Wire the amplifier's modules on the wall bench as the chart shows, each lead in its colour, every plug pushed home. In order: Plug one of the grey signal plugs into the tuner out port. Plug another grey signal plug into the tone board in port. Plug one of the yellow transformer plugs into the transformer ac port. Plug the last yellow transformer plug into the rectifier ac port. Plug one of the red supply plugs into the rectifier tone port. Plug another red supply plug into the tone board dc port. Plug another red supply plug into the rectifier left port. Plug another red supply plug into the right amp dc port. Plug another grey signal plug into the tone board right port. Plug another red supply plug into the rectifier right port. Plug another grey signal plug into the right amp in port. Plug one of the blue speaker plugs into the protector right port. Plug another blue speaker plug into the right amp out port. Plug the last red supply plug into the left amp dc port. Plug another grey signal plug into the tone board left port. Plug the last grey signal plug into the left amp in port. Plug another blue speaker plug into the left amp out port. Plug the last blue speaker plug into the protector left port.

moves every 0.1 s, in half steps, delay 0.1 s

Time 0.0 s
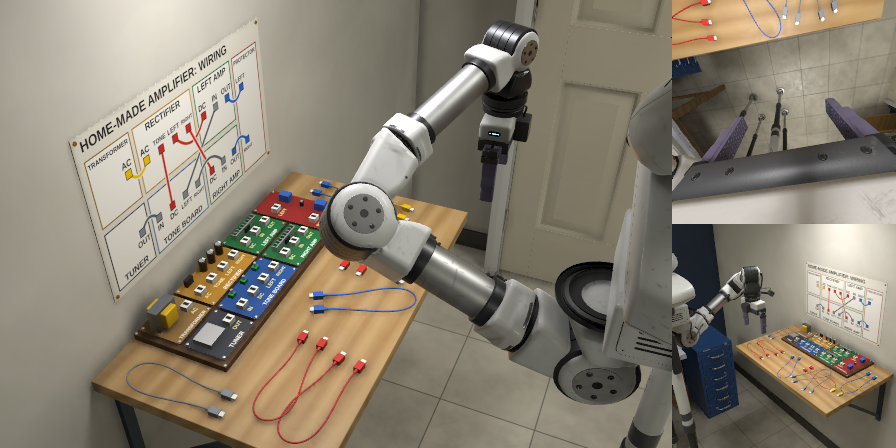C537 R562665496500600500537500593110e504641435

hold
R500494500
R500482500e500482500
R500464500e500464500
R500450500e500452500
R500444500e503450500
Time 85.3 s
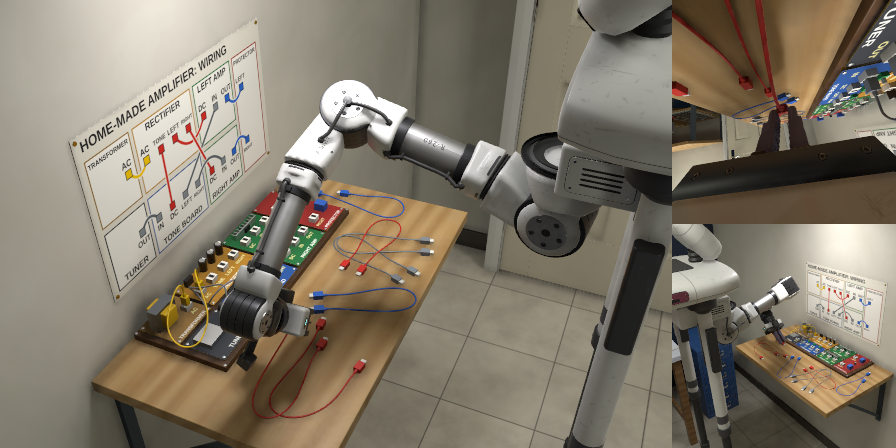C537 R477724484527568568408498538013e504636507

R464438532457502518500e575482595
R460450537454502519500e579510602
R457460540450502521500e581536603
R456464543448504522500e581542592
R455464545448504522500e578540578
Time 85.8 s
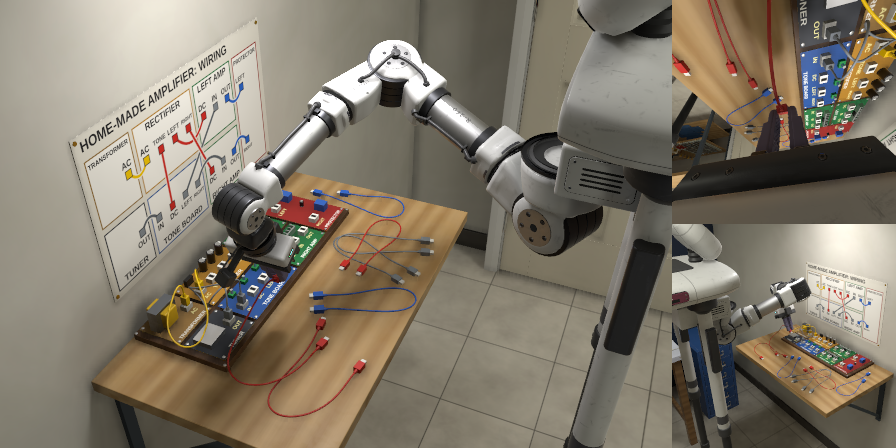C537 R468709492515592535409499541013e523632531

R454470548448502522500e575542566
R450478550447502525500e566556557
R443492553447502525500e553572548
R435506555449502524500e533580533
R426528554455500521500
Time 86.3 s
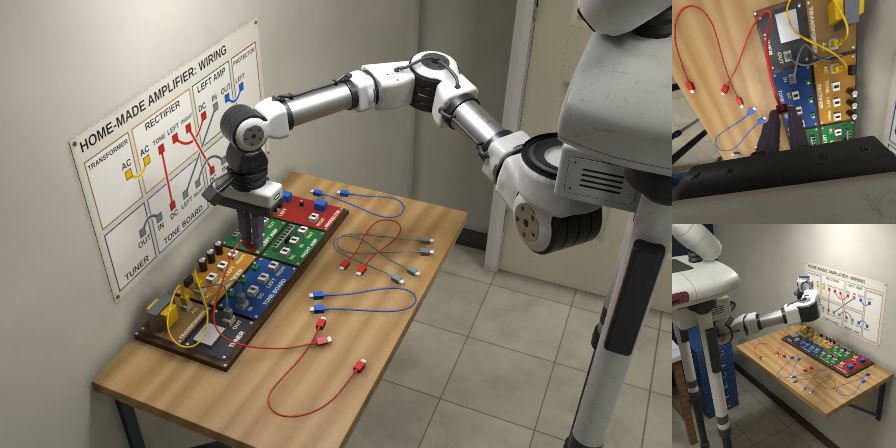C537 R455702505495599489410500543013e541646547

R422546554460500519500
R424564551466502516500
R432574543471502514500e470580483
R448578531477500513500e476566482
R465572521483500510500
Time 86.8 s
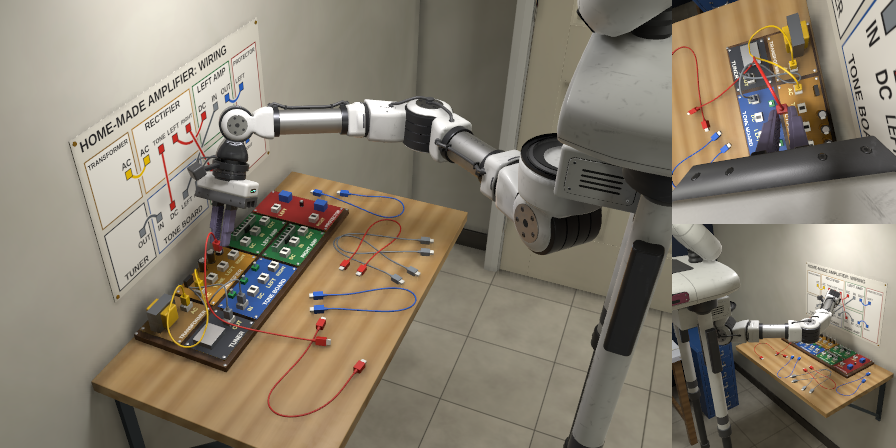C537 R437714519480587456410501544013e538669548

R483558510490500507500
R493536503495500503500
R497516499
R499506498
hold
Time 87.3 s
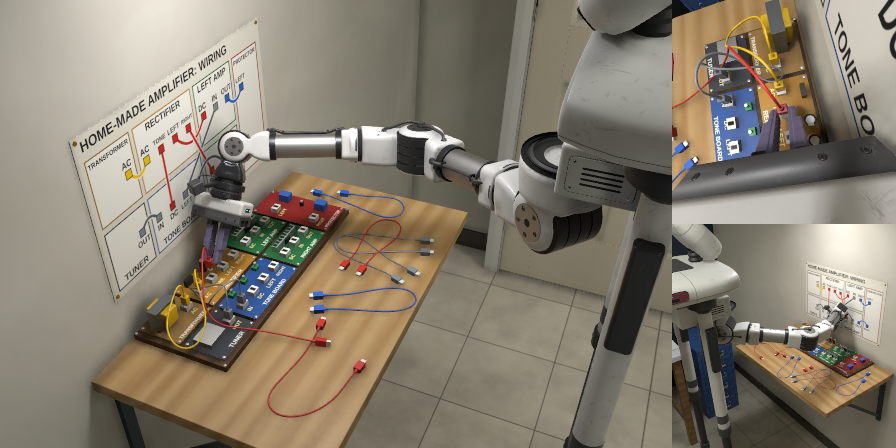C537 R432727522475582448410501543013e536678545

hold
hold
R500498500498500501500
R500502500
R502510499
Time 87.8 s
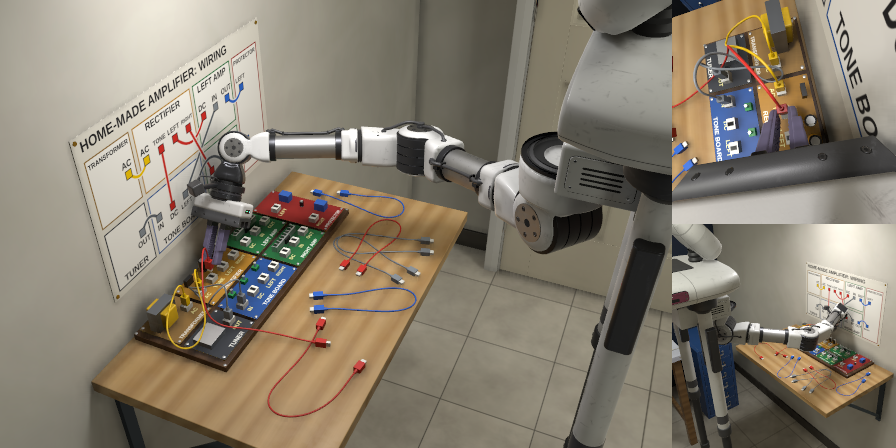C537 R432727521475581447410501543013e536679545

R502514499
R500514500
R500512500
R500514500
R500514500
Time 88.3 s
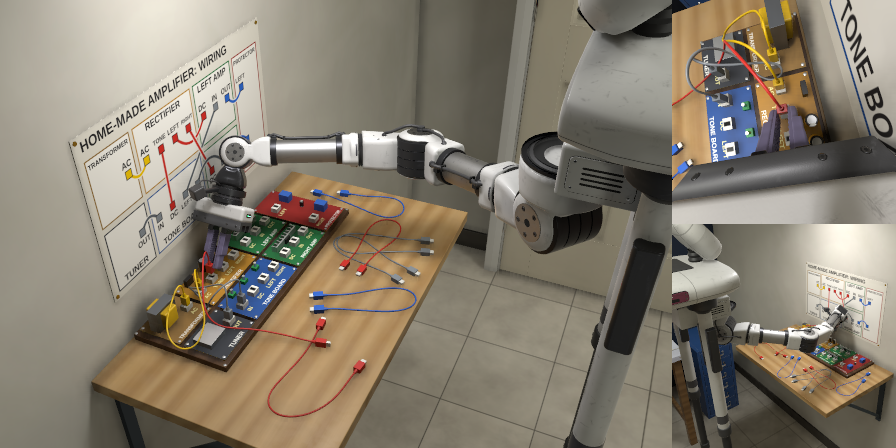C537 R432730521475581447410501543013e536680544

R500514500
R500514500
hold
hold
R500518500
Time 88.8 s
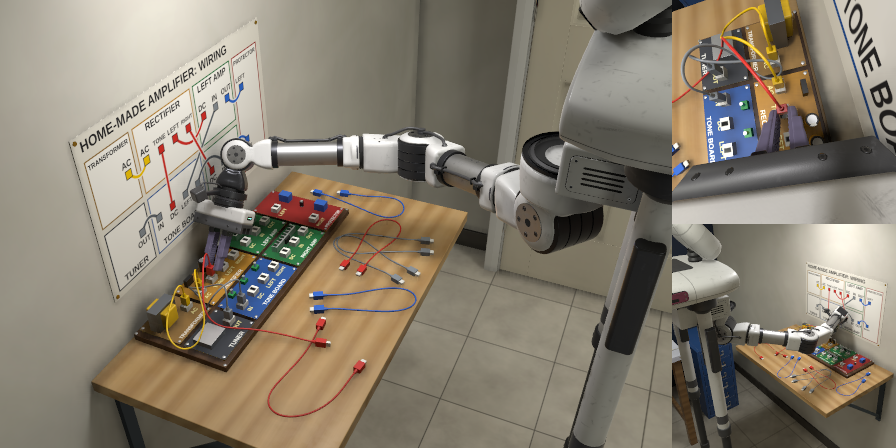C537 R432731521475581446410500543013e536682544

R500522500
R500526500e502502499
R500526500
hold
hold
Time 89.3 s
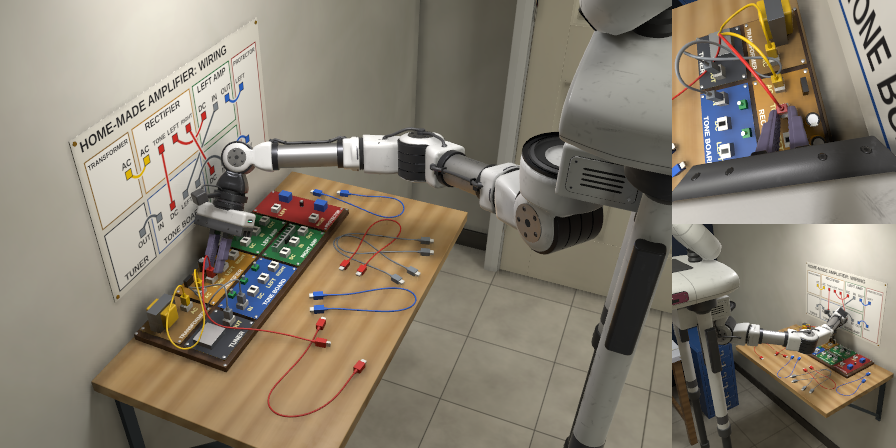C537 R432732521474580446410500543013e536682544

hold
hold
hold
hold
hold
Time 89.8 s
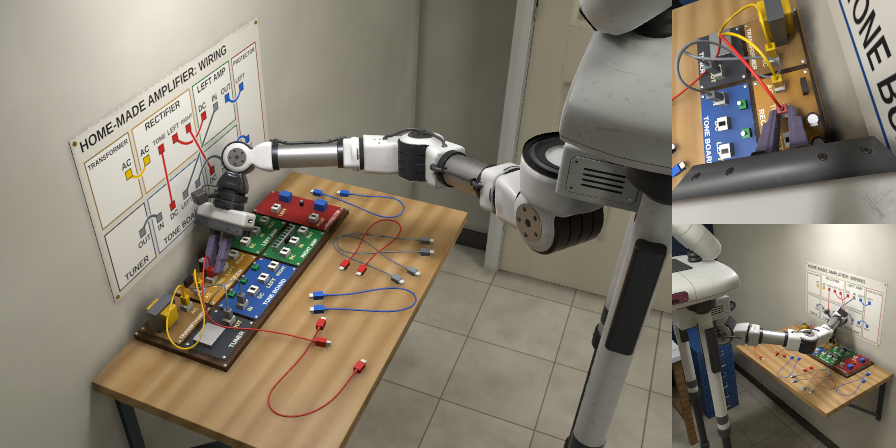C537 R432732521474580446410500543013e536682544

hold
hold
hold
hold
hold
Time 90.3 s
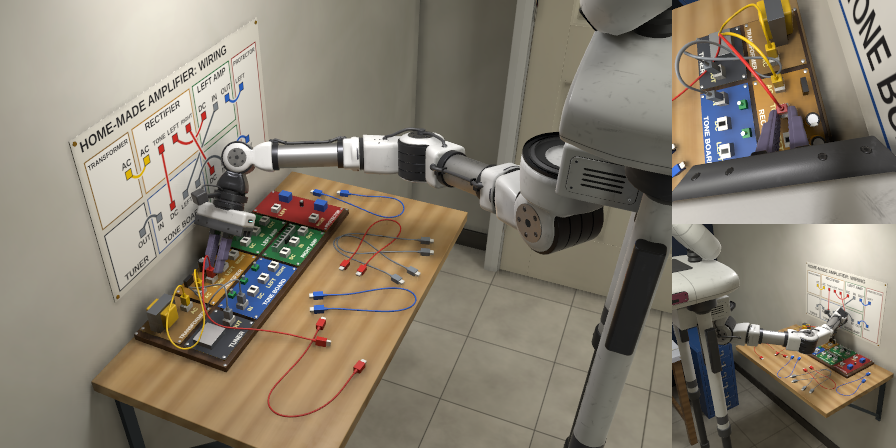C537 R432732521474580446410500543013e536682544

hold
hold
hold
hold
hold
